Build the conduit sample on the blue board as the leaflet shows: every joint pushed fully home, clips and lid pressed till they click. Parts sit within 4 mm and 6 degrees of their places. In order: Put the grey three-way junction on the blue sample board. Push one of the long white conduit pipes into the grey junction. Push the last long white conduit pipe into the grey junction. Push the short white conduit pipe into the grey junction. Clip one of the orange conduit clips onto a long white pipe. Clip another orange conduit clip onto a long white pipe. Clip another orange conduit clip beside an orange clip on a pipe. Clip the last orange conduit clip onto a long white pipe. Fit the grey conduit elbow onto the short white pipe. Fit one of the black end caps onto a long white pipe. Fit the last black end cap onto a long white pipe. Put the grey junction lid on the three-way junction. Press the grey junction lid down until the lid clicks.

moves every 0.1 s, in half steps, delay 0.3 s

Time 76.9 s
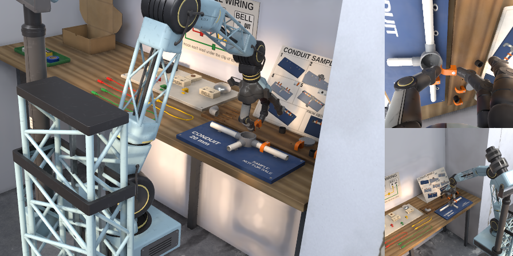C525 R561702696517597517566476572031t500471675i530595676m500525678r470595677e490582598

R482534506492500508500
R494518502
R498504502
hold
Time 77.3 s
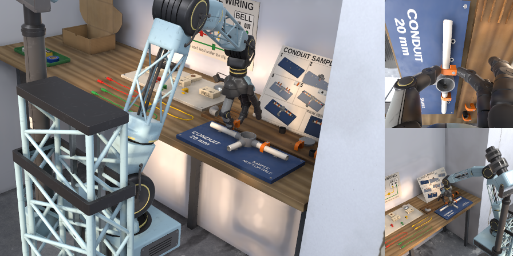C525 R545706701503600502568497574031t500471675i530595676m500525678r470595677e496585606

hold
R500502504502500502500t500516495i500502499m500478492r500502499
R498506506502498504500t500521493m500471488
R498508506i500501500m500470488r500501499
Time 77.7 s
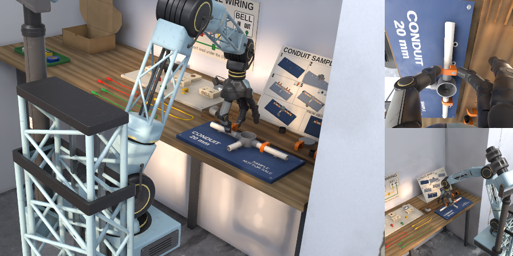C525 R544709702501600501568499574031t500471675i530595676m500525678r470595677e498586608

R500508504t500521492i500499500r500499500
R500508502i500498501
R500510500
hold
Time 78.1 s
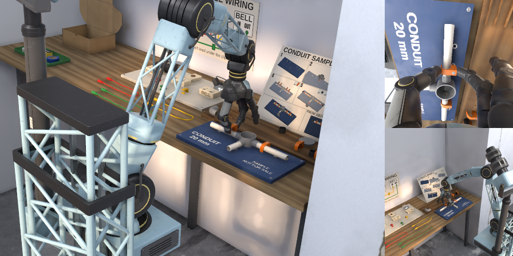C525 R544710703500600501567499574030t500472675i530597675m500525677r470596676e499587609

R500502500
hold
hold
hold
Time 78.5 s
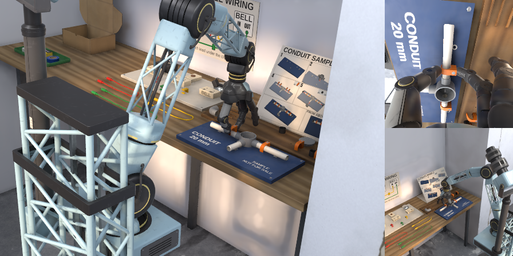C525 R544711703500600501567499574030t500472675i530595676m500525677r470595676e500587609

R500504500
R500508500498500502500
R500512500
R502516500498500502500
R502518500498500502500
R502522500
R500524500496500502500
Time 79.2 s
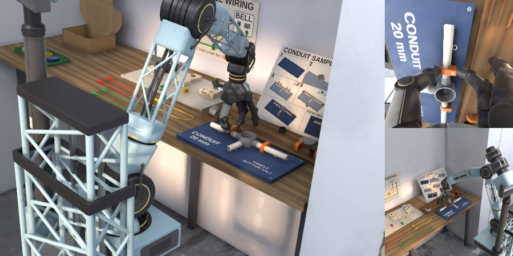C525 R544712703499600501567500574029t500471675i530595676m500524676r470595676e500588610

R500498500500500500500
R500496500500500500500
hold
R502510502t500513496i500501499m500479492r500501500
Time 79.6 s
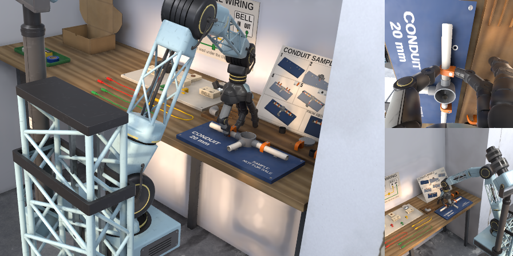C525 R544713703498600500567501574029t500469676i530595676m500520673r470595676e501588611

Rt500509498i500503498m500483494r500503499
Rt500505499i500507497m500488496r500506497
R500500500t500501500i500510495m500494498r500509495
Ri500512494m500496499r500512493
